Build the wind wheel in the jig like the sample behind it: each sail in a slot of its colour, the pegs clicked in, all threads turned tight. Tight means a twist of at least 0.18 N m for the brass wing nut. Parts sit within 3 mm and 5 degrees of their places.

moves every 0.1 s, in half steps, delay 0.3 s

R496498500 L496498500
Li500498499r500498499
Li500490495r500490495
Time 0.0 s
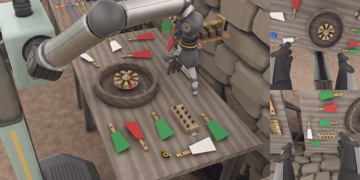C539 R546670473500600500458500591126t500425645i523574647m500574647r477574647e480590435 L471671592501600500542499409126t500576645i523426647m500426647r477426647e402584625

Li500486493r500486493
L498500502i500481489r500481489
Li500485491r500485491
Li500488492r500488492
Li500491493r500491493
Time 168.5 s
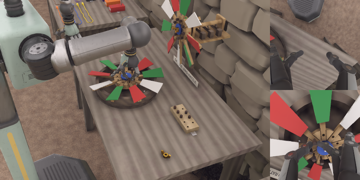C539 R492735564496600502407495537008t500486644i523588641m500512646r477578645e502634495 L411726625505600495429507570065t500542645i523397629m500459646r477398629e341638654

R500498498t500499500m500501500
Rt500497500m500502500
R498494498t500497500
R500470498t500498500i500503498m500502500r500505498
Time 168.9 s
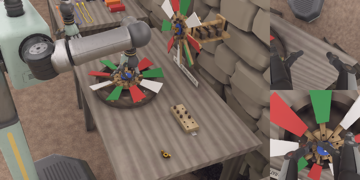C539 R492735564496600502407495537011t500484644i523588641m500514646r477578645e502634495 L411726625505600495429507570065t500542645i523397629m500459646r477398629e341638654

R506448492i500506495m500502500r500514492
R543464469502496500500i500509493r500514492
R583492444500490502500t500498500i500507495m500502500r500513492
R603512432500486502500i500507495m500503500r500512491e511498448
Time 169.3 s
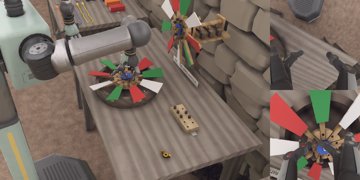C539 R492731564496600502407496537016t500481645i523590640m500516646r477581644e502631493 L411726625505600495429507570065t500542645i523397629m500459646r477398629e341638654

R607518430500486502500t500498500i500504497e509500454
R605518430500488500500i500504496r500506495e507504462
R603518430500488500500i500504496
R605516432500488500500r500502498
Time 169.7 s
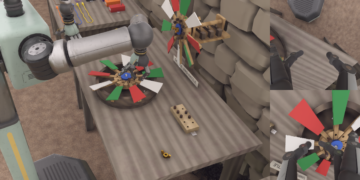C539 R510730553495600502405494529020t500480645i523596635m500518646r477598633e504630482 L411726625505600495429507570065t500542645i523397629m500459646r477398629e341638654

R603518432500488500500i500506495
R599526434500488500500
R587532442500488500500i500507494r500503497e504538516
R559536463i500503497e504538516
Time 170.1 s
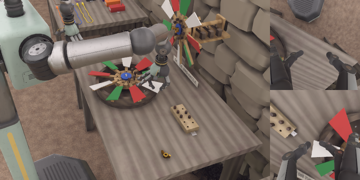C539 R530734540494600502403493522022t500479645i523596635m500519646r477602630e505631477 L411726625505600495429507570065t500542645i523397629m500459646r477398629e341638654

R526538481500496498500e500534520
R506522492
hold
hold
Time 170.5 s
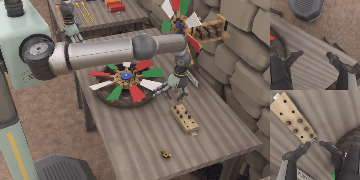C539 R550742528493600501401492514022t500479645i523602629m500519646r477600631e506639478 L411726625505600495429507570065t500542645i523397629m500459646r477398629e341638654

hold
hold
hold
R498498500
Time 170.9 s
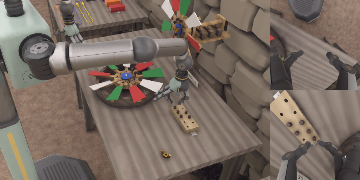C539 R550744527493600501401493513022t500479645i523603629m500519646r477600631e506640478 L411726625505600495429507570065t500542645i523397629m500459646r477398629e341638654

hold
R498498500
hold
R498500498
hold
R498508498
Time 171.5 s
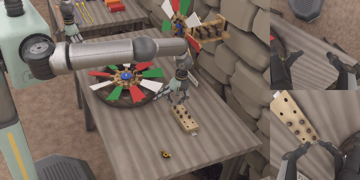C539 R550744528493600501401493513022t500479645i523603629m500519646r477600631e506640478 L411726625505600495429507570065t500542645i523397629m500459646r477398629e341638654

R498526496e500530508
R498536496t500503500m500497500r500502498e500538510
R498532496t500504500m500495500e500532512 Le502502500
R498520498500500500500t500504500
Rt500504500m500495500
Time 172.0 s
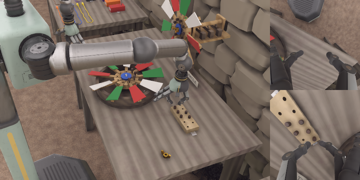C539 R550748528493600501401493513022t500479645i523603629m500519646r477600631e506644479 L411726625505600495429507570065t500542645i523397629m500459646r477398629e341637654

Rt500504500m500495500
R498500498t500504500m500495500
Rt500501500m500498499
Rt500503499i500498502m500493497r500502498
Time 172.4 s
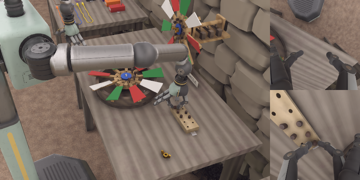C539 R550751528493600501401493513012t500484645i523603629m500514647r477600632e506646479 L411726625505600495429507570065t500542645i523397629m500459646r477398629e341638654

Rt500506498i500494505m500489495r500498501
Rt500507497i500494505m500487495r500495504
Rt500508497i500494505r500494504
R498490498i500494505r500496503
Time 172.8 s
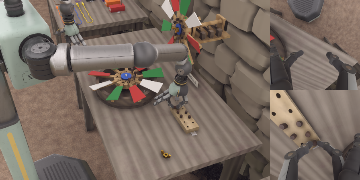C539 R550751528493600501401493513010t500484645i523602629m500513647r477599632e506646480 L411726625505600495429507570065t500542645i523397629m500459646r477398629e341638654

R498474498i500493505r500498502
R498456498t500508497i500493505
R498444498i500493504
R484434512500498500500i500493504r500499500
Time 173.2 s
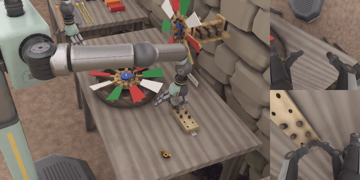C539 R550750528493600501401493513009t500485645i523594636m500512646r477589640e506645479 L411726625505600495429507570065t500542645i523397629m500459646r477398629e341638654

R455430539500492500500r500498501
R431438563500486500500i500494503r500496502
R416454576498484500500r500495503
R412466582498484500500e489476550
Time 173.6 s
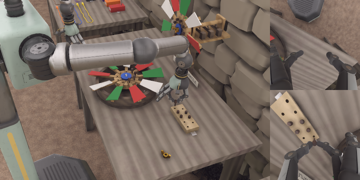C539 R549740529493600501401493513009t500485644i523586641m500512646r477589640e506639477 L411726625505600495429507570065t500542645i523397629m500459646r477398629e341638654

R410472586500482500500i500496502r500496502e487480556
R408474586500482500500e483480562
R408474584500482500500e477472568
R408470584502482502500r500498501e471468573
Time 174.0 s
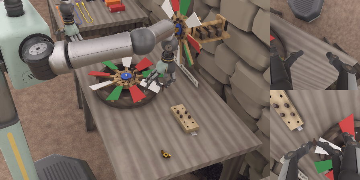C539 R530728547494600499400494500009t500485644i523581644m500512646r477584643e504631485 L411726625505600495429507570065t500542645i523397629m500459646r477398629e341638654

R410472582500484502500e469480573
R410476584500484500500
R410480584500482500500
R416502576502484500500
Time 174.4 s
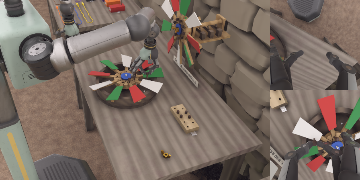C539 R510722566494600499401494486009t500485644i523578645m500512646r477581644e498625500 L411726625505600495429507570065t500542645i523397629m500459646r477398629e341638654

R429536565502486500500
R451556541500490500500
R480554518
R496538502
